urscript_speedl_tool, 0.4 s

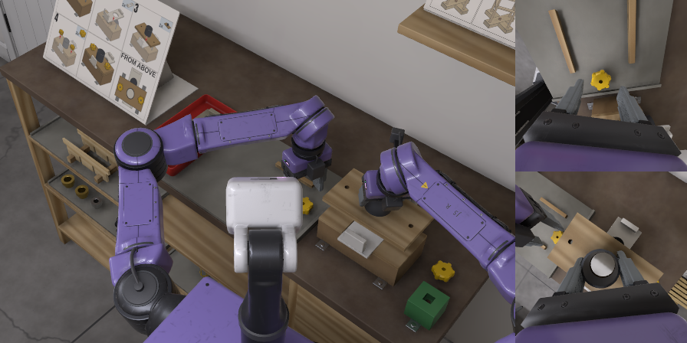R 252 1044 907, -3 89 45, 100 0 8, 58. L 109 1120 995, 0 100 0, 87 0 49, 62. Base. Camera 1199, 1 73 68, 100 -1 0

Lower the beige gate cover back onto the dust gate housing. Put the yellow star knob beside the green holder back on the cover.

speedl(in_tool([-0.003, -0.001, 0.009, 0.00, 0.00, 0.00]), a=5) # right
rq_move(126) # right
speedl(in_tool([-0.001, 0.000, 0.001, 0.00, 0.00, 0.00]), a=5) # left
rq_move(86) # left
set_base([0.000, 0.000, 0.000])
